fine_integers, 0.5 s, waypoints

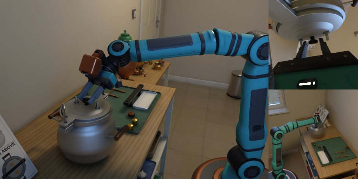R 748 353 234, 30 75 -58, -93 38 0, 42. Camera 414 994 601, 22 -88 -42, -97 -26 4
74843,35274,23357,-12695,18881,6563,4208

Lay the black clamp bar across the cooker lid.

74089,33417,26799,-12777,18923,6433,4208
